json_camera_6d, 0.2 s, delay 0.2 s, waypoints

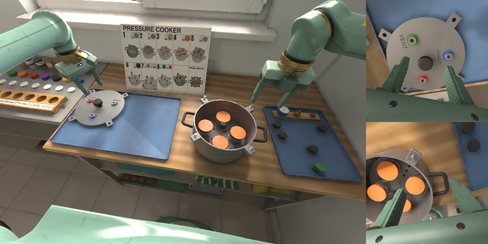R 271 -67 462, -1 59 81, 97 21 -14, 71. L -363 -140 577, 2 58 81, -55 68 -48, 56. Base. Head 8 54. Camera 1316, 0 -59 -81
{"right": {"position": [0.271, -0.067, 0.462], "rotation": [0.251, -0.782, 0.570, 0.968, 0.211, -0.137], "gripper": 0.071}, "left": {"position": [-0.363, -0.140, 0.577], "rotation": [0.834, 0.440, -0.333, -0.552, 0.682, -0.480], "gripper": 0.056}, "base": [0.000, 0.000, 0.000], "head": [0.140, 0.944]}

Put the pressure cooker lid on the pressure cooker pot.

{"right": {"position": [0.371, -0.041, 0.430], "rotation": [0.258, -0.776, 0.576, 0.966, 0.213, -0.145], "gripper": 0.071}, "left": {"position": [-0.399, -0.135, 0.618], "rotation": [0.783, 0.504, -0.365, -0.622, 0.646, -0.442], "gripper": 0.056}, "base": [0.000, 0.000, 0.001], "head": [0.136, 0.943]}
